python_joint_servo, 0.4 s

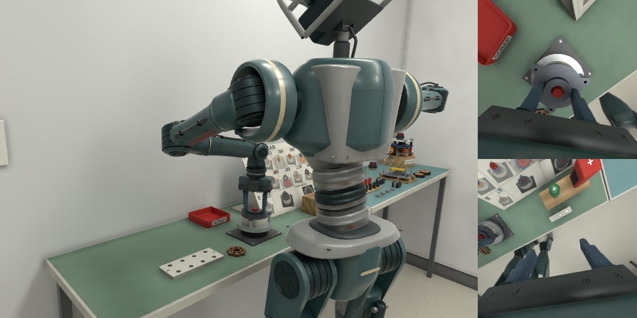R joints 95 80 -88 127 -85 96 -133, 339 -329 306, -1 -1 -100, -1 -100 1, 85. L joints 68 18 -98 100 66 -80 43, 366 13 92, 0 0 -100, -69 -72 0, 52. Torso joints 501. Base. Camera -599 629 503, 85 -48 -20, -49 -87 2
right.servo_j([1.665, 1.402, -1.534, 2.213, -1.480, 1.673, -2.321])
right.gripper.move(0.085)
left.servo_j([1.180, 0.311, -1.706, 1.751, 1.151, -1.401, 0.743])
left.gripper.move(0.052)
torso.move(0.501)
base.move(0.000, 0.000, 0.000)

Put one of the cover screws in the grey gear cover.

right.servo_j([1.548, 1.360, -1.710, 2.174, -1.658, 1.446, -2.259])
right.gripper.move(0.027)
left.servo_j([1.264, 0.388, -1.654, 1.877, 1.235, -1.471, 0.803])
torso.move(0.500)
